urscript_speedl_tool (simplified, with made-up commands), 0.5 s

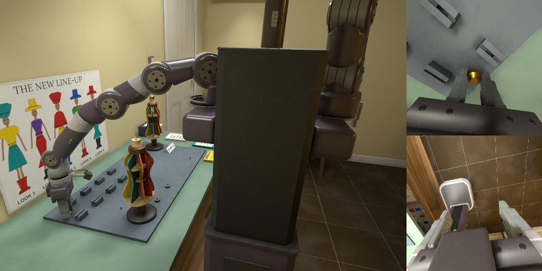R 532 271 907, 0 100 0, 96 0 -26, 94. L -483 587 739, 1 100 0, 26 -1 -97, 27. Base. Camera 621, 1 35 94, 100 -2 0

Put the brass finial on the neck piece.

right: speedl(in_tool([0.000, 0.000, 0.000, 0.00, 0.00, 0.00]), a=5)
right: rq_move(0)
left: speedl(in_tool([0.067, 0.023, -0.128, 0.00, 0.00, -0.66]), a=5)
left: rq_move(254)
set_base([0.000, 0.000, 0.000])
